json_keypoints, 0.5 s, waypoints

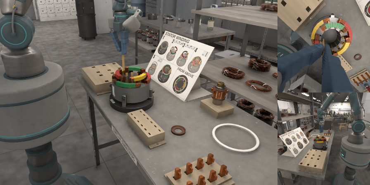R 397 -210 259, 0 -2 -100, 21 -98 2, 3. Base. Camera -292 -941 567, 65 60 -46, 68 -74 0
{"arm": {"points": [397.0, -207.0, 379.4, 394.3, -198.5, 259.2, 399.2, -220.8, 259.7]}, "base": [0.0, 0.0, 0.000]}

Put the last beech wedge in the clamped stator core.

{"arm": {"points": [399.9, -201.3, 346.8, 398.2, -193.1, 226.7, 402.1, -212.8, 226.9]}, "base": [0.1, 0.3, 0.000]}
